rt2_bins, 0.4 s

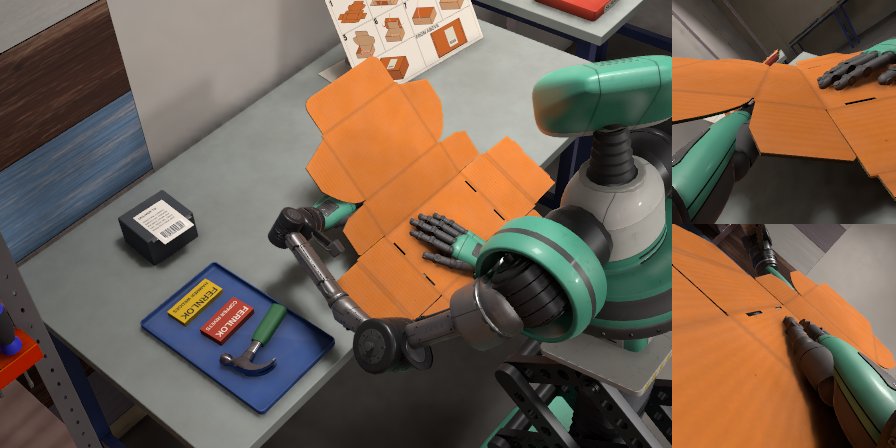R 409 -14 734, 76 12 -64, 60 23 76, 33, tips 56 104 74, 27 146 94, 4 157 98, -18 147 94, -40 124 83. L 561 72 807, 0 -40 -92, -1 92 -40, 28, tips 50 -104 77, 26 -141 100, 4 -153 102, -18 -145 98, -40 -123 85. Base. Camera -350 1028 2140, 50 -50 -70, -75 -66 -6

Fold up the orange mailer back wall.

0 114 128 122 128 186 128 172 128 128 128 128 129 128 128 127 130 129 127 129 128 128 128 118 132 116 148 128 123 181 129 128 127 128 128 128 128 128 128 128 128 128 128 128 128 128 128 128
